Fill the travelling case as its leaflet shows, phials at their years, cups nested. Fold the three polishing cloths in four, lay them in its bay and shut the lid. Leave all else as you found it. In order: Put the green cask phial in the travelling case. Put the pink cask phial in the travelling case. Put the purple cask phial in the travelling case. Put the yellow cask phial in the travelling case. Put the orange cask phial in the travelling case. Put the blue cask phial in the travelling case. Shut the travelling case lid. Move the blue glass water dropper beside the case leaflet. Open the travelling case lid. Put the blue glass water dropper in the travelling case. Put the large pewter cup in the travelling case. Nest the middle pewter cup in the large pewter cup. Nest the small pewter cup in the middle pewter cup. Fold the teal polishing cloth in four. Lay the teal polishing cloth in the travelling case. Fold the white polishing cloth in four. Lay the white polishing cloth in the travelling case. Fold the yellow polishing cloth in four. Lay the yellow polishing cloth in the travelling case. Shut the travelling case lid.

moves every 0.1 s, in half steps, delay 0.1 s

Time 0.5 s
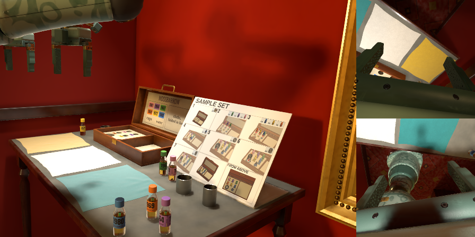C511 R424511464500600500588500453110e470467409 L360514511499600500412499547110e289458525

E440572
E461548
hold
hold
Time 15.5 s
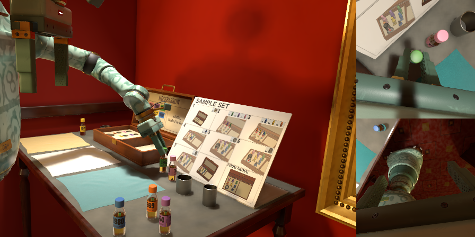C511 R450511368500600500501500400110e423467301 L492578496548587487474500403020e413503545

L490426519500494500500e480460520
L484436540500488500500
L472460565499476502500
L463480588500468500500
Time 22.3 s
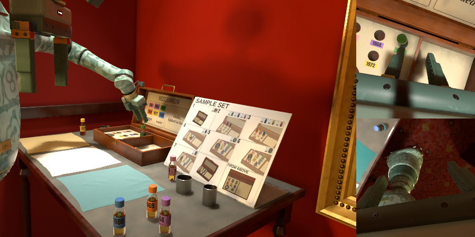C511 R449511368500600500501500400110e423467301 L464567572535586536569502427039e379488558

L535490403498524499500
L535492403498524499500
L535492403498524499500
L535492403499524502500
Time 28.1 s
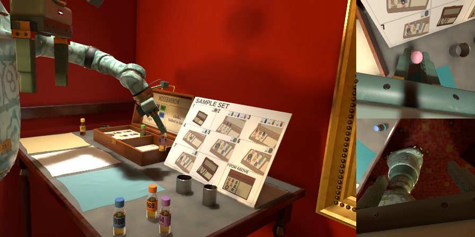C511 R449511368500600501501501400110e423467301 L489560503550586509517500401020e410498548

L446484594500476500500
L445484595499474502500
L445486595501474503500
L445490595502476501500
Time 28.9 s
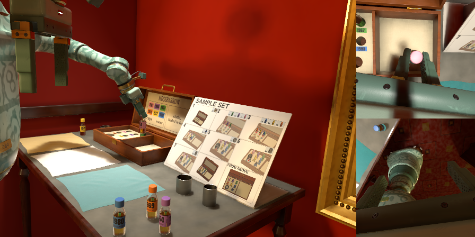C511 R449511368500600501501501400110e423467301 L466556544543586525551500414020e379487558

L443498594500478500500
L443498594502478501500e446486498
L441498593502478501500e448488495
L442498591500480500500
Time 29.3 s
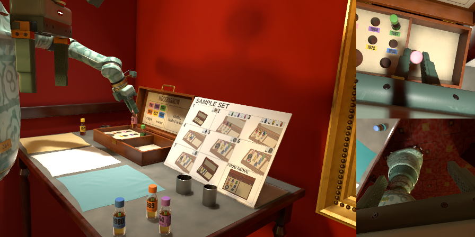C511 R449511368500600501501501400110e423467301 L452556567538587533565500424020e363481558

L444500592500480500500
L452502595501480498500
L464504596502482501500
L482508601502486501500
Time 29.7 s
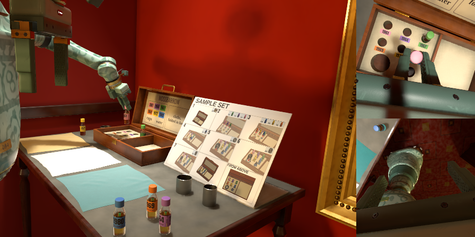C511 R449511368500600501501501400110e423467301 L443556585534586537575500434020e358479557

L498512602500488500500
L505518594501490498500
L505524580503492499500
L502536552503494499500
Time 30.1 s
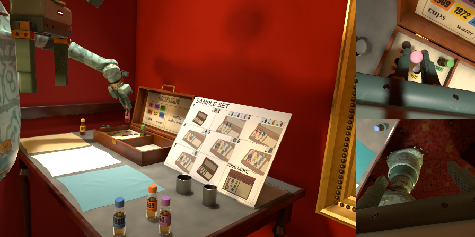C511 R449511368500600501501501400110e423467301 L441559606530587540581500441020e364481558

L500546522
L501544506
L501534498
L499518497
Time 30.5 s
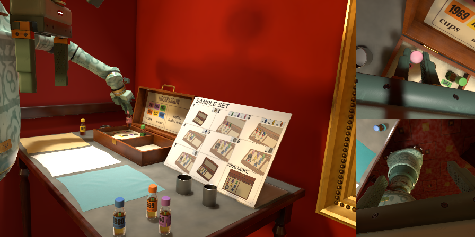C511 R449511368500600501501501400110e423467301 L441569613529586542582500443020e371485559

hold
hold
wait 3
L501498498
hold
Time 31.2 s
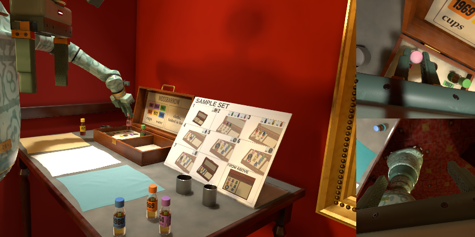C511 R449511368500600500501500400110e423467301 L441570613529586542582500443020e371486559

hold
hold
L499504502
L497508501
L497510501
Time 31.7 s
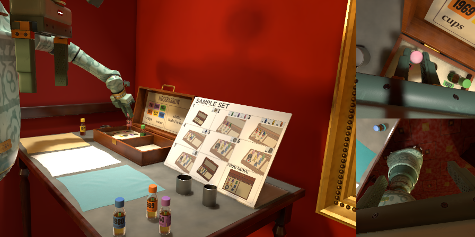C511 R449511368500600500501500400110e423467301 L441571613529586542582500443020e372486559

L500508500
L500506500
L498506499
L498508499
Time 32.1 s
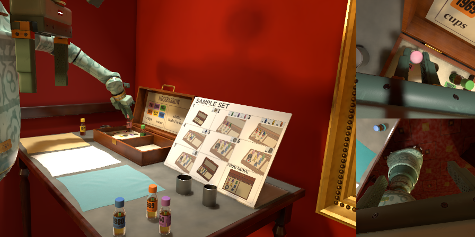C511 R449511368500600500501500400110e423467301 L441573613529586542582500443020e373486559

L498510499
L500514500
L502514501
L500512500
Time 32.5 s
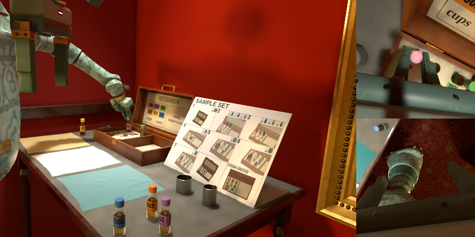C511 R449511368500600500501500400110e423467301 L441576613529586542582500443020e374488559

L500514500
L500514500
L499512502
L500508500
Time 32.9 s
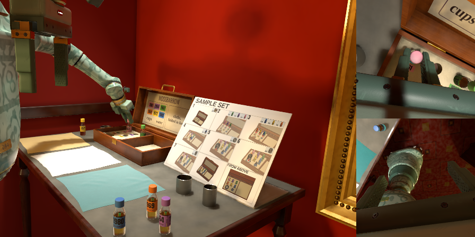C511 R449511368500600500501500400110e423467301 L441579613529586542582500443020e376488559

L500504500
hold
hold
L500500500500500500515
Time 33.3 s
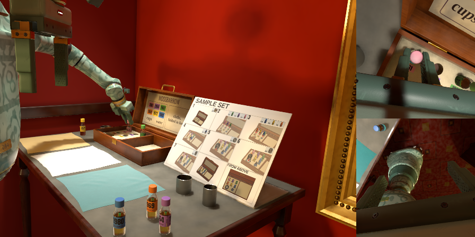C511 R449511368500600500501500400110e423467301 L441580613529586542582500443020e376489559

hold
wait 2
L498496499
L496482495
L492464490500500500503
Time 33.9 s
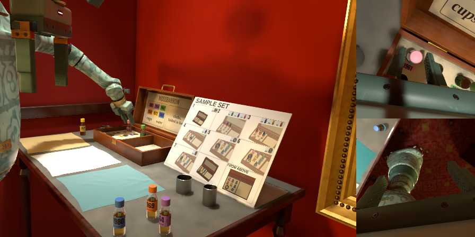C511 R449511368500600500501500400110e423467301 L441580613529586542582500443035e376489559

L490450479500502500500
L491446463500504500500
L498458437500510500500e453478498
L508472412500516500500e457486496
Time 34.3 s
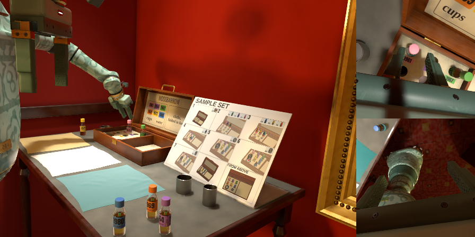C511 R449511368500600500501500400110e423467301 L439569607530586541581500441038e366483558

L511480395497518501500
L511484392497518501503
L512486391500520500500
L514486392500520500500
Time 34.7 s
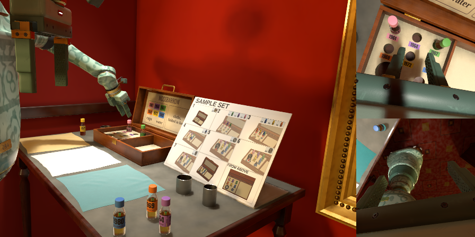C511 R449511368500600500501500400110e423467301 L442564585535586537572500431041e360480558

L518488392499520502500
L524492391499520502500
L528496392499520502500
L533498395498520499500
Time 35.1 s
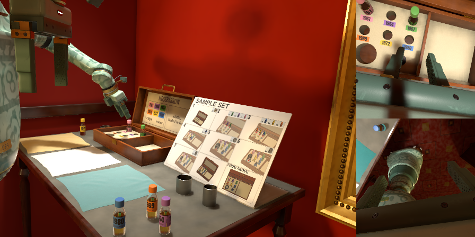C511 R449511368500600500501500400110e423467301 L446562562540586532561501421041e363480558

L536500394498518499500
L536500394500518500500
L536500394499520502500
L535500399499520502500
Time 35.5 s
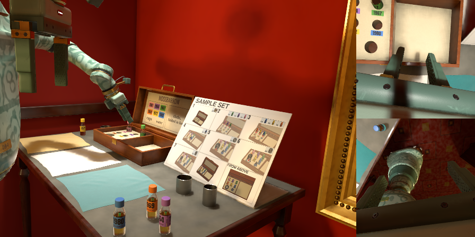C511 R449511368500600500501500400110e423467301 L452562542543586526552500414041e370484559

L529498412500516500500
L524498427500514500500
L522500433498512499500e556510491
L521500435498512499500e563494488
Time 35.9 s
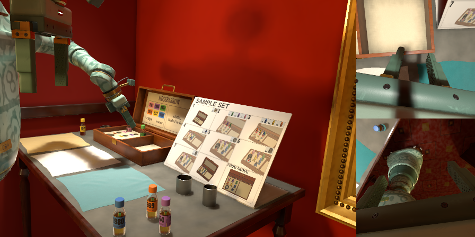C511 R449511368500600500501500400110e423467301 L459562523546586521540501409041e383490558

L521496442500510500500e568480485
L518498443500510500500e567478482
L520498441500512500500e564482480
L525498421500516500500e577490469
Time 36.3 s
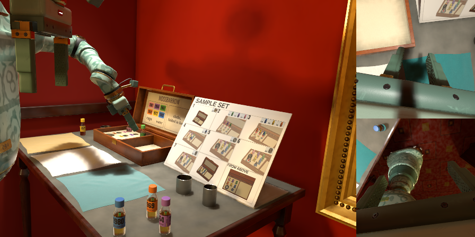C511 R449511368500600500501500400110e423467301 L463562510548586517533500406041e397487555

L532498404500518500500e592492458
L533498395500518500500
L534498393499518502500
L533498395499520502500
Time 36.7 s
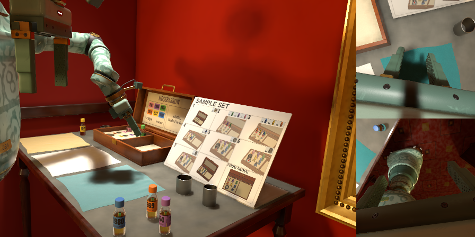C511 R450511368500600500501500400110e423467301 L470561488549586511520501402041e420486542

L533498395498520499500
L532500397498518499500e568502430
L533502395498518499500e563502426
L532508397500518500500e556510422
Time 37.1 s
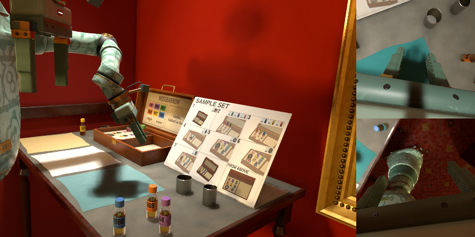C511 R449511368500600500501500400110e423467301 L477561468550586504508501400041e432487531

L531514398500518500500e549516422
L529518397500516500500
L530518400498516499500
L530518400498516499500
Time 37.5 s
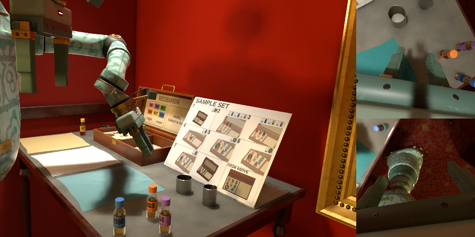C511 R449511368500600500501500400110e423467301 L484564446550587498495501400041e444490513

L530518400498516499500
L528516403498516499500
L526516409500514500500
L523512424500512500500
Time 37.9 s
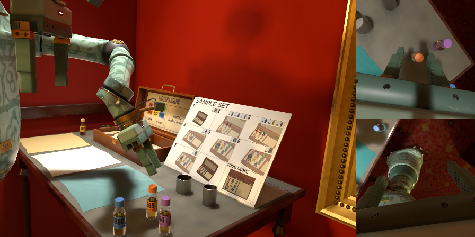C511 R449511368500600500501500400110e423467301 L491569421549587492482501402041e449496490

L520512437498512499500
L515508455498508499500
L510506471498506499500
L504502486
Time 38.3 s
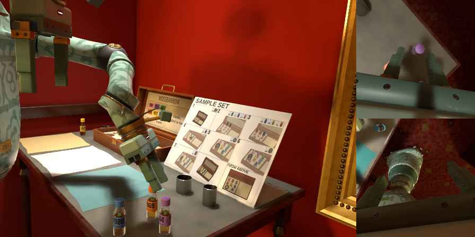C511 R449511368500600500501500400110e423467301 L494571409548587488475501403041e449499482

L502500497
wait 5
L499500502
hold
hold
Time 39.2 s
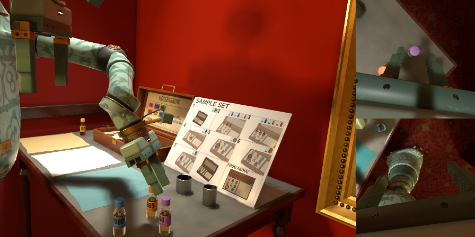C511 R449511368500600501501501400110e423467301 L495572408548587487474500403041e449500480

L499500502500500500497
L500506500e502496494
L503514499e499502490
L508522498e497514491
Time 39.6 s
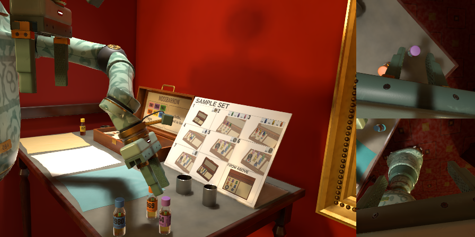C511 R449511368500600500501500400110e423467301 L495573408548587487474500403038e449500480

L508530498500500500496
L507530500
L507524500
L504520501
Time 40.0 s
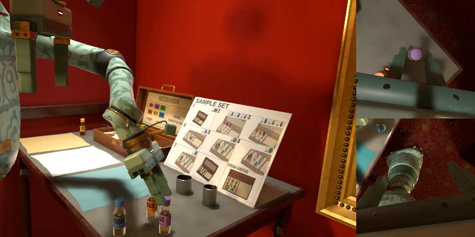C511 R450511368500600500501500400110e423467301 L497579407548587487474500403034e448503478

L503514499
hold
L500502500
L500500500500498500490
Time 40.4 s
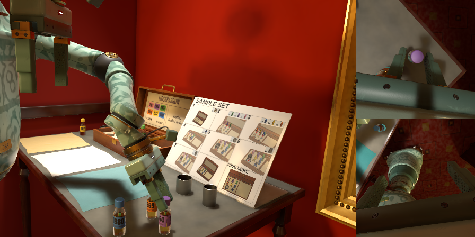C511 R449511368500600500501500400110e423467301 L498582407548587487474500403034e448506477

hold
hold
hold
L500498500500500500489
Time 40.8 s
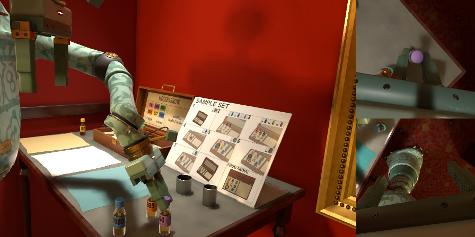C511 R449511368500600501501501400110e423467301 L498582407548587488475500403024e448506477

hold
hold
hold
L497482501500500500493
L497462501
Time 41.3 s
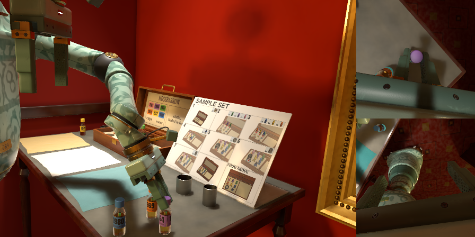C511 R449511368500600501501501400110e423467301 L498582407548587488475500403020e448506477

L499442502
L499424502
L498412503
L496408509
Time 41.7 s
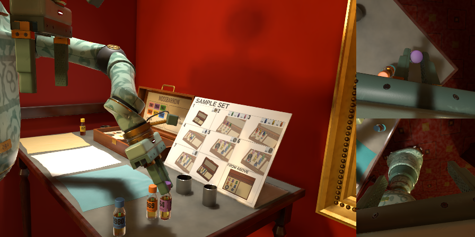C511 R449511368500600501501501400110e423467301 L498570407548587488475500403020e449498479

L488426533500496500500
L478454560500490500500
L471478584500488500500
L465494597500486500500
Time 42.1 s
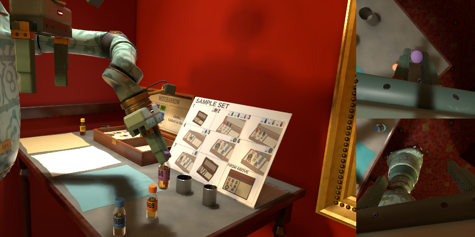C511 R449511368500600501501501400110e423467301 L495555414549586489478500402020e450488488

L465498601502484501500
L465498601502484501500
L465500601502484501500e471484581
L464498603500484500500e465484580
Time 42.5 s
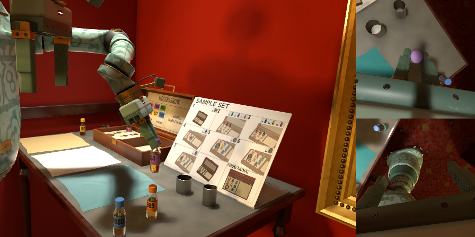C511 R449511368500600501501501400110e423467301 L488554435550586494488500401020e446485506

L464498603500484500500
L464498603502484501500
L464500603502484501500
L465500604502482501500
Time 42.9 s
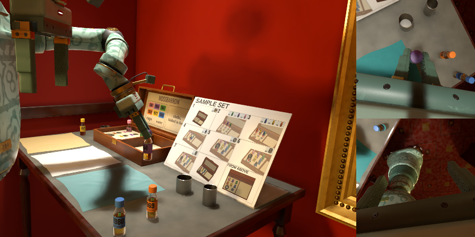C511 R449511368500600501501501400110e423467301 L481553457551586500500500400020e438482524

L465500604500480500500
L470500605500480500500e428494570
L471502606502480501500
L471502606502480501500
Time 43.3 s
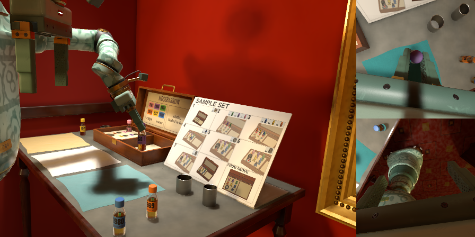C511 R449511368500600501501501400110e423467301 L474553479550586507513500401020e423482540

L471500603500480500500
L471500603500480500500
L471500606500480500500
L470500605502480501500
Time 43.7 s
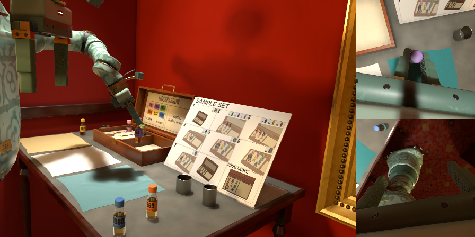C511 R449511368500600501501501400110e423467301 L468553501548586514527500404020e404484552

L471500603502480501500
L471500603500480500500
L471502603500480500500
L471500603501480498500
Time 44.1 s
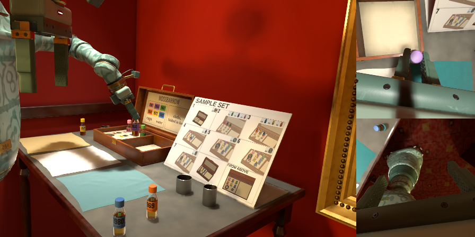C511 R449511368500600501501501400110e423467301 L462554524545587520541500409020e384486558

L471500603503480499500
L472500601502480501500e438512495
L471500603500480500500e443514496
L472500601500480500500e451512494
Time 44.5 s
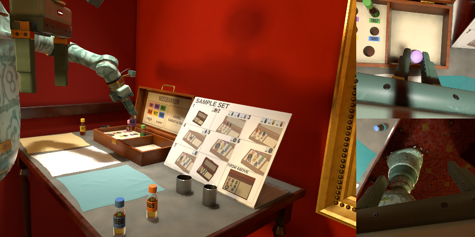C511 R449511368500600501501501400110e423467301 L455554549541587528556500417020e365489558

L470500600500480500500
L474500602501480498500
L484504602503482499500
L492506603502484501500
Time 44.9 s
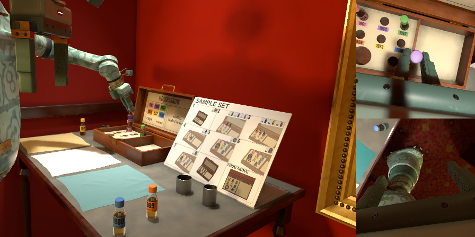C511 R449511368500600501501501400110e423467301 L450555571537586534567500426020e359490557

L502510602500486500500
L507512598501486498500e529502503
L508518586503488499500
L506528571503490499500
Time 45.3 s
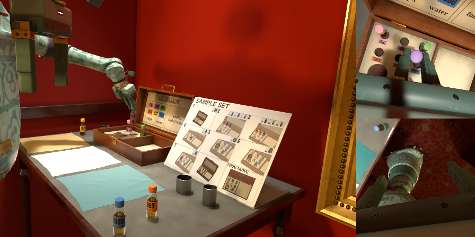C511 R449511368500600501501501400110e423467301 L450557591534587537574500433020e363490558

L503542543
L502548516
L502544501500500500500
L501534498
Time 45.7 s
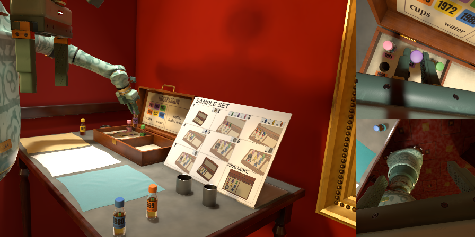C511 R449511368500600500501500400110e423467301 L451567601532586539577500436020e371489559

L499518497
hold
hold
hold
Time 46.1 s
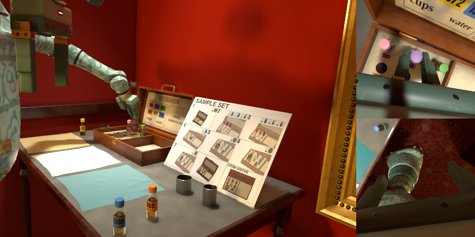C511 R449511368500600500501500400110e423467301 L451570601532586539577500436020e373489559

L500498500
hold
L500502500
L501506498
L501508498
L501508498
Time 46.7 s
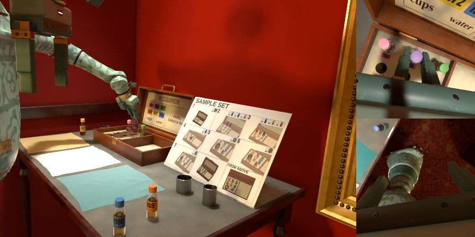C511 R449511368500600500501500400110e423467301 L451571601532586539577500436020e373489559

hold
L500500500
hold
hold
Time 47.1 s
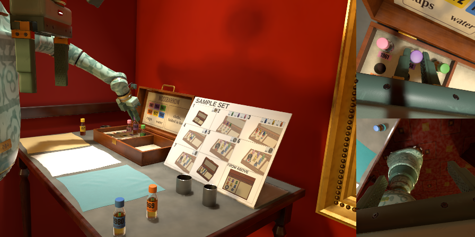C511 R449511368500600500501500400110e423467301 L451572601532586539577500436020e374489559

hold
hold
hold
L501498498
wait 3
L498500499
L496502499
L496504499
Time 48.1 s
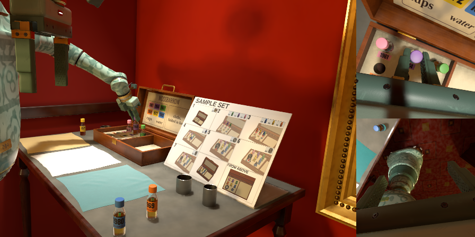C511 R449511368500600500501500400110e423467301 L452572601532586539577500436020e374489559

L498506499
L500508500
L500510500
L500512500
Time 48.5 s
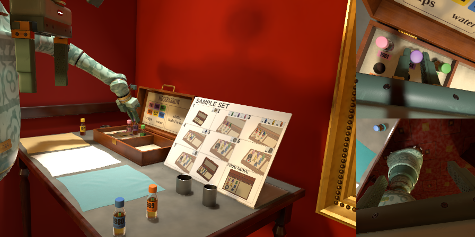C511 R449511368500600500501500400110e423467301 L451574601532586539577500436020e375489559

L500514500
L500514500
L498514499
L498512499
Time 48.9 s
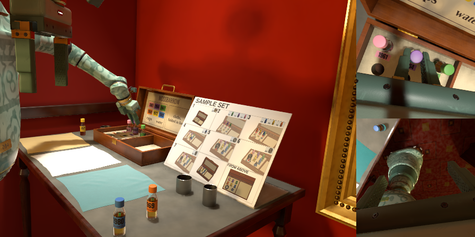C511 R449511368500600500501500400110e423467301 L451577601532586539577500436020e377489559

L500510500
L500508500
hold
L498500499
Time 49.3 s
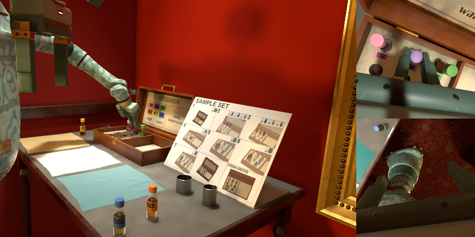C511 R449511368500600500501500400110e423467301 L451579601532586539577500436020e379489558

hold
hold
L500500500
hold
L500498500500500500515
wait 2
